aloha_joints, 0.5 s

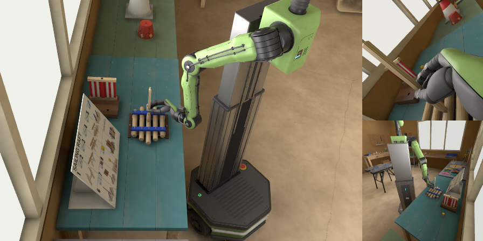R joints -55 18 74 -97 -108, -303 -409 125, -56 -80 -23, -82 57 -1, 6, tips 15 35 125, 24 56 125, 6 56 126, -10 43 56. Torso joints 895. Base. Camera 780 -1238 1482, -50 48 -72, 62 78 8
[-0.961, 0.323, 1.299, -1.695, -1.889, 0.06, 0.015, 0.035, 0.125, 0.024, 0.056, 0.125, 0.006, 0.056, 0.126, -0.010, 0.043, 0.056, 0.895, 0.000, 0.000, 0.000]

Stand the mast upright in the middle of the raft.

[-0.914, 0.314, 1.223, -1.664, -1.897, 0.00, 0.015, 0.047, 0.121, 0.023, 0.051, 0.123, 0.006, 0.050, 0.123, -0.010, 0.043, 0.056, 0.895, 0.000, 0.000, 0.000]
